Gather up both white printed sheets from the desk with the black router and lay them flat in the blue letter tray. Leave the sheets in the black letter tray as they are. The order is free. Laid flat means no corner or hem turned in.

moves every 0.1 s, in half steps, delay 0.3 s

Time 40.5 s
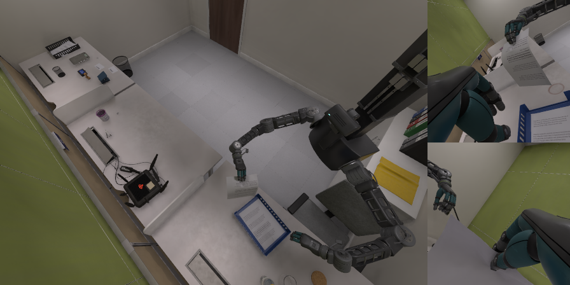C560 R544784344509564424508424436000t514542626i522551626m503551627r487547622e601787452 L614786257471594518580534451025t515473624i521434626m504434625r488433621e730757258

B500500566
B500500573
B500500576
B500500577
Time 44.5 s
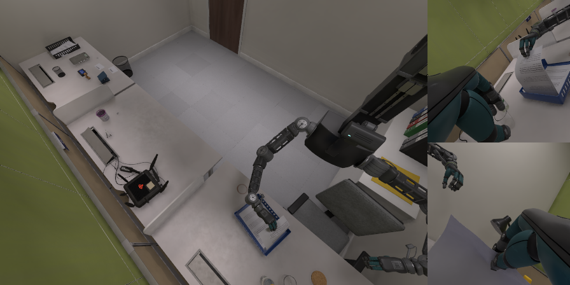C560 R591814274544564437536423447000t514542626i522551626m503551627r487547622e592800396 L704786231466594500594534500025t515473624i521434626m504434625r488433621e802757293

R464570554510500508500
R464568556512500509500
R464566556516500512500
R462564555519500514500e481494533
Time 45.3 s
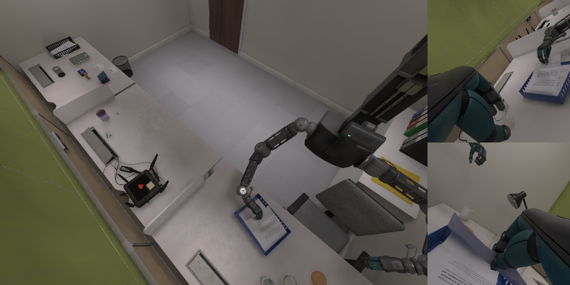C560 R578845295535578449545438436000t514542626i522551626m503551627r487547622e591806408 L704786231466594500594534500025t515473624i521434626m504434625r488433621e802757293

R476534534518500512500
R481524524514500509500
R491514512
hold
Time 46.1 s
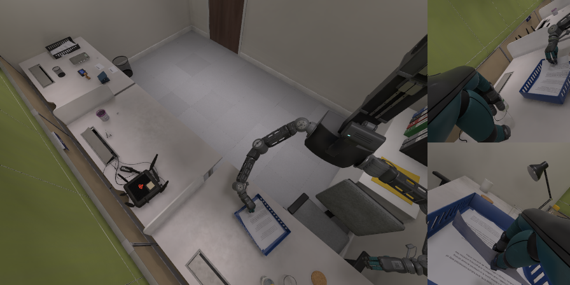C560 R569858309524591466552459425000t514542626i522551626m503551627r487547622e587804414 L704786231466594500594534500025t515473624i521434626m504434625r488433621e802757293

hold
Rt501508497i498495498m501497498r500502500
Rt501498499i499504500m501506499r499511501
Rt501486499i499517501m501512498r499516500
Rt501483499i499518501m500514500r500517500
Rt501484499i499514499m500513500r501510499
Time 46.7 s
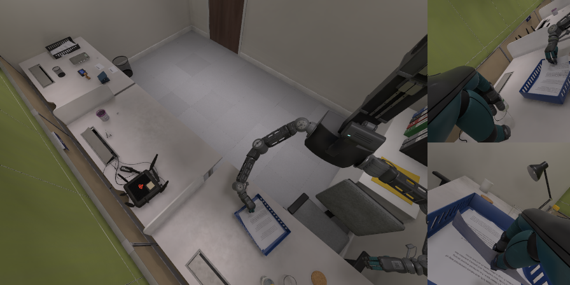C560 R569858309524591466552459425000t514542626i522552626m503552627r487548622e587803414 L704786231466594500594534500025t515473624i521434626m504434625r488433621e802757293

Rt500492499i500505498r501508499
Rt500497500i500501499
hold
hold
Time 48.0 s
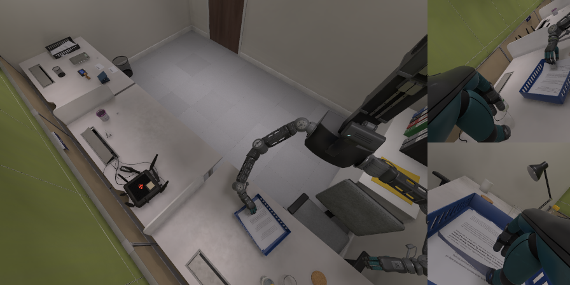C560 R569858309524591466552459425030t515524625i521569625m504569625r488569621e587803414 L704786231466594500594534500025t515473624i521434626m504434625r488433621e802757293

R492436509
R489420514498500500500
R488408516497500497500
R488404518497500495500
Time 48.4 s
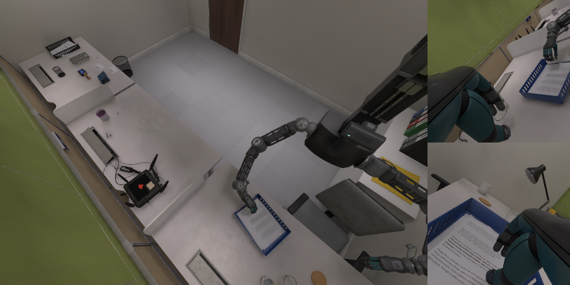C560 R568850310523591466552459425030t515524625i521569625m504569625r488569621e585801417 L704786231466594500594534500025t515473624i521434626m504434625r488433621e802757293

R485406521497500497500
R480408526e480464528
R475412533e480460528
R471416539e482462529
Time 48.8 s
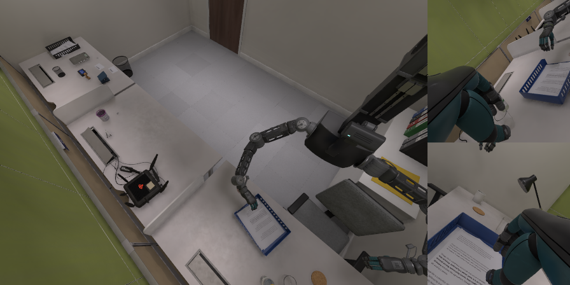C560 R566831313525590465551457426030t515524625i521569625m504569625r488569621e580796424 L704786231466594500594534500025t515473624i521434626m504434625r488433621e802757293

R471426541502500500500
R473436539504500501500
R475450531504500501500
R482464525504500501500
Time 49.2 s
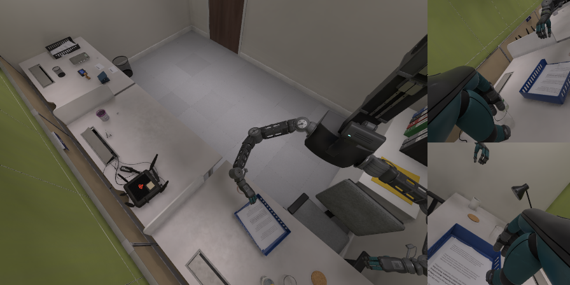C560 R561813320524590464551457426030t515524625i521569625m504569625r488569621e576788430 L704786231466594500594534500025t515473624i521434626m504434625r488433621e802756293

R488478516
R496490507
hold
hold
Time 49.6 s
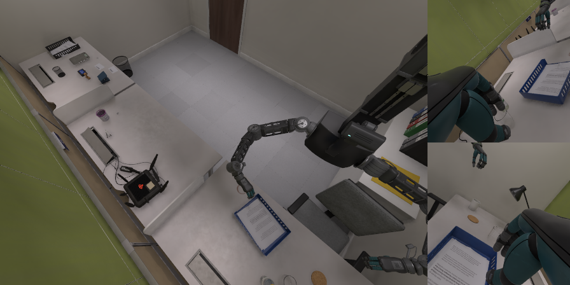C560 R556804327523591466552459425030t515524625i521569625m504569625r488569621e575784434 L704786231466594500594534500025t515473624i521434626m504434625r488433621e802757293

hold
hold
hold
hold
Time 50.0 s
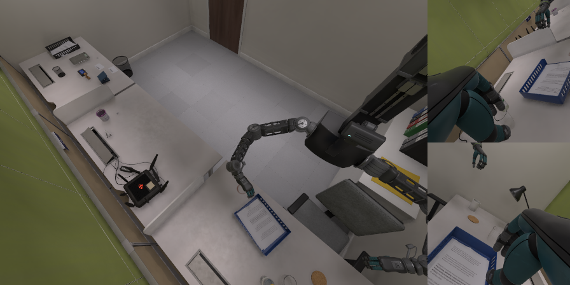C560 R556803327523591467552459425030t515524625i521569625m504569625r488569621e574783435 L704786231466594500594534500025t515473624i521434626m504434625r488433621e802757293

hold
hold
hold
hold
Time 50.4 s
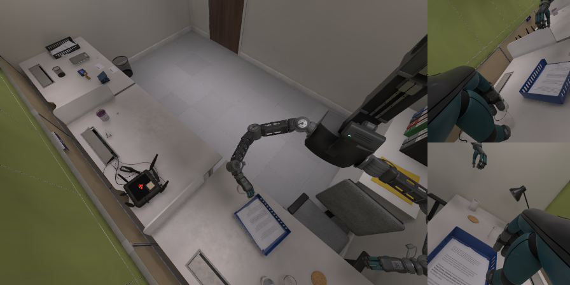C560 R556803327523591467552459425030t515524625i521569625m504569625r488569621e574783435 L704786231466594500594534500025t515473624i521434626m504434625r488433621e802757293

done
